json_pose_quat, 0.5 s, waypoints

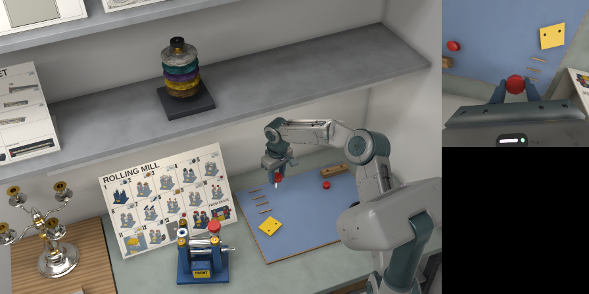R 679 41 116, 0 0 -100, -33 94 0, 39. Base. Camera -442 553 1417, 71 -20 -68, -33 -94 -6
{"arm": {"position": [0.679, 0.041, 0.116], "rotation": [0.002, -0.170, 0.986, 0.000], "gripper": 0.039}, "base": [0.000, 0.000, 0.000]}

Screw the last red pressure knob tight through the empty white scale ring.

{"arm": {"position": [0.604, 0.221, 0.166], "rotation": [0.001, -0.220, 0.976, 0.000], "gripper": 0.000}}
